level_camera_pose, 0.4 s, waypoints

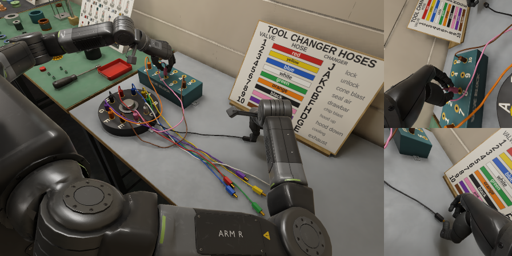R 204 605 542, 0 100 0, 12 0 99, 15, tips 17 26 106, 17 68 107, 6 43 74, -10 40 66, -21 39 60. L -103 533 824, 6 94 34, -99 9 -7, 6, tips 13 -35 124, 24 -57 126, 6 -54 125, -10 -43 55, -22 -42 51. Base. Camera 645, 0 73 68, 100 0 0
R551651386500600500512500599015t500500500i500500500m500500500r500500500l500500500 L474633456506594534401509493006t500500500i500500500m500500500r500500500l500500500 B500500500

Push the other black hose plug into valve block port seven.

R551652386500600500514500599015i500501500m500500501r500500501 L474634456505594533401508493000t503484494i497511496m500506497
